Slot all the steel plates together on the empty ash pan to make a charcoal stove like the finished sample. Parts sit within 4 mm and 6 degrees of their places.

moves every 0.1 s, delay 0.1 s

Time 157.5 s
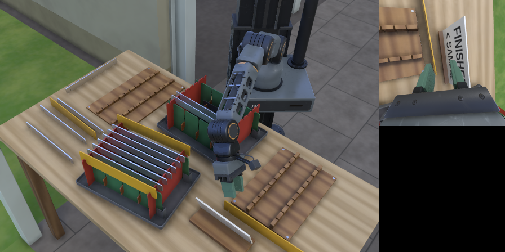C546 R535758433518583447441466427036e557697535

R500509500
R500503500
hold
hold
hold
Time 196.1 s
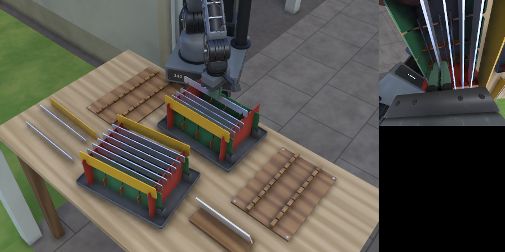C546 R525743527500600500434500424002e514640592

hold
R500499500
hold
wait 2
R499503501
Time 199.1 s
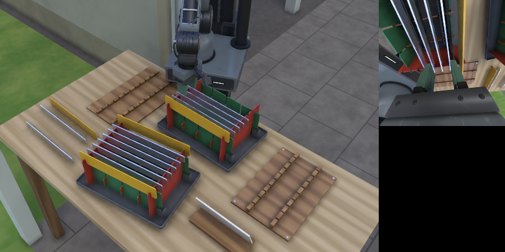C546 R496737531498600502435500424036e508639598

R445501506502500503500
R445501506502500503500
R444501505
R444501506502500502500
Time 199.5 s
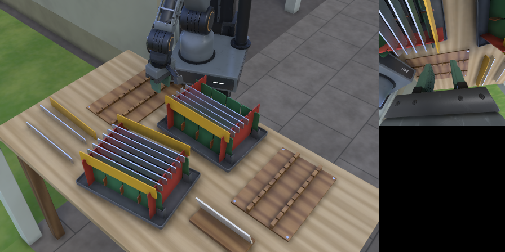C546 R473737533495600505435500424036e503640596

R444501506502500503500
R444501505
R444501505501500503500
R445502506502500503500
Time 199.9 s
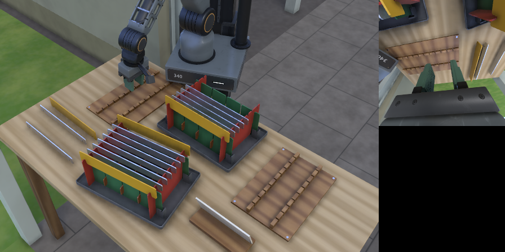C546 R449737536492599507435500424036e495642591

R445504506502500503500
R444507505502500502500
R444509505502500502500
R445512505502500503500
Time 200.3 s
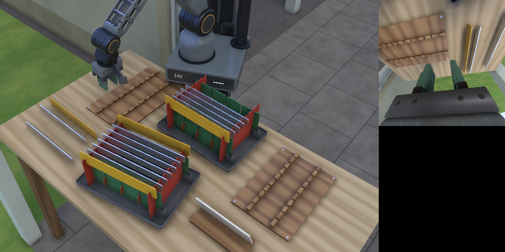C546 R425738539490599510434501424036e484647586

R446515505
R447517505501500502500
R447520505501500503500
R449522505502499503500
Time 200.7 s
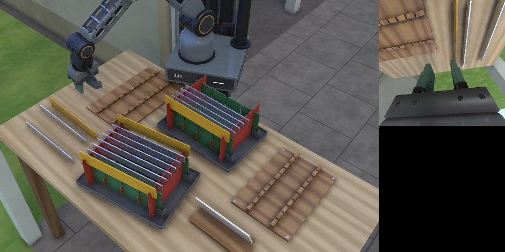C546 R403744541487598512434500425036e471656581

R450525505
R451527505501500502500
R452529505501500503500
R453530504501500503500
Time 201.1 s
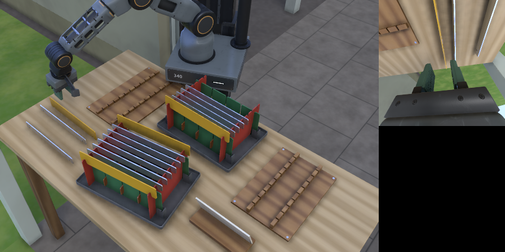C546 R381754544484598514434500425036e456670578

R457528503501500502500
R463525503501500502500
R473519502
R483513501
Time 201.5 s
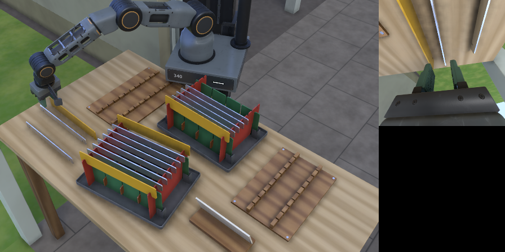C546 R364765546482597516434500425036e445690576

R491507500
hold
hold
hold
